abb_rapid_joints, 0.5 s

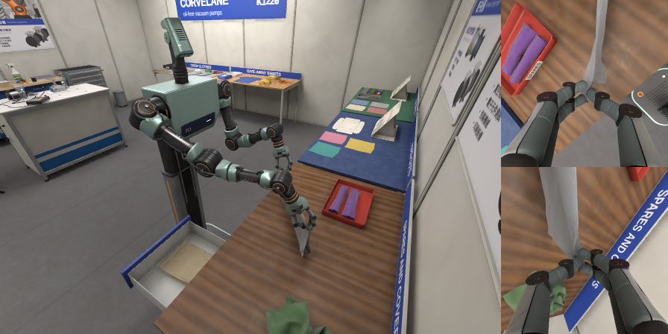R joints 49 -14 43 -4 -60 -31, 758 -60 1011, 52 16 -84, 63 59 50, 0, tips 0 -12 144, 12 -1 146, -12 1 145. L joints 5 6 117 7 -100 43, 499 252 1012, 37 -3 -93, -72 -65 -26, 0, tips 0 12 145, 12 -4 147, -12 -4 147. Torso joints 854. Base. Camera 922 -718 1716, -47 69 -55, 83 56 -2
T_ROB_R: MoveAbsJ [49.0,-14.0,43.2,-4.5,-60.4,-30.7], vmax, fine, tool0;
T_ROB_R: g_MoveTo 0.0;
T_ROB_R: Set_thumb [0.0,-11.6,144.0];
T_ROB_R: Set_index [11.5,-0.9,145.6];
T_ROB_R: Set_middle [-11.5,0.5,145.1];
T_ROB_L: MoveAbsJ [4.9,5.9,117.3,7.5,-100.0,43.3], vmax, fine, tool0;
T_ROB_L: g_MoveTo 0.0;
T_ROB_L: Set_thumb [0.0,11.7,145.1];
T_ROB_L: Set_index [11.5,-4.1,147.4];
T_ROB_L: Set_middle [-11.5,-3.8,146.5];
Set_torso [853.9];
Set_base [0.0,0.0,0.0];

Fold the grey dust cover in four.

T_ROB_R: MoveAbsJ [48.1,-14.2,45.1,-4.8,-61.2,-30.9], vmax, fine, tool0;
T_ROB_R: g_MoveTo 0.4;
T_ROB_R: Set_thumb [0.0,11.2,131.3];
T_ROB_R: Set_index [11.5,-19.1,134.8];
T_ROB_R: Set_middle [-11.5,-16.2,135.6];
T_ROB_L: MoveAbsJ [4.5,6.1,117.9,7.7,-100.1,43.5], vmax, fine, tool0;
T_ROB_L: Set_thumb [0.0,-14.3,130.5];
T_ROB_L: Set_index [11.5,17.4,135.0];
T_ROB_L: Set_middle [-11.5,14.9,136.5];
Set_base [79.1,-14.1,0.2];
